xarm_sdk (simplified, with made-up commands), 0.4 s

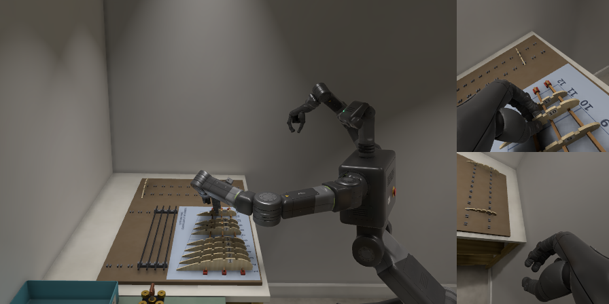R 431 -203 333, 0 0 -100, 100 0 0, 14, tips 15 32 125, 23 62 125, 7 61 125, -10 40 66, -22 40 59. L 564 299 63, -13 -19 -97, -49 86 -10, 0, tips 15 -40 125, 23 -54 125, 6 -53 126, -10 -43 56, -22 -42 50. Base. Camera -242 1615 820, 48 -82 -31, -86 -51 4
right.set_servo_cartesian([431.1, -202.9, 332.5, -180.0, 0.1, 90.1])
right.set_gripper_position(127)
right.move_thumb(14.7, 31.9, 124.6)
right.move_index(23.3, 61.6, 125.2)
right.move_middle(6.7, 60.9, 125.1)
right.move_ring(-9.8, 40.5, 65.7)
right.move_little(-21.5, 39.6, 59.1)
left.set_servo_cartesian([563.6, 298.6, 63.4, -174.2, -12.0, -151.5])
left.set_gripper_position(0)
left.move_thumb(14.7, -40.0, 124.6)
left.move_index(23.1, -54.4, 124.9)
left.move_middle(5.6, -53.0, 126.1)
left.move_ring(-9.8, -43.2, 55.5)
left.move_little(-21.8, -42.0, 50.4)
base.move(0.0, 0.0, 0.0)

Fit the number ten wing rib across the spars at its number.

right.set_servo_cartesian([431.1, -202.9, 332.5, -180.0, 0.0, 90.1])
right.set_gripper_position(129)
right.move_thumb(14.7, 31.9, 123.9)
right.move_index(23.5, 62.0, 125.4)
right.move_middle(6.7, 61.4, 125.1)
right.move_ring(-9.9, 40.9, 65.1)
right.move_little(-21.3, 39.5, 58.9)
left.set_servo_cartesian([563.5, 296.9, 63.3, -174.3, -12.0, -151.4])
left.move_thumb(15.9, -59.9, 116.6)
left.move_index(21.5, -46.1, 121.4)
left.move_middle(5.2, -42.6, 120.9)
left.move_ring(-9.9, -43.5, 55.4)
left.move_little(-21.1, -41.2, 50.8)
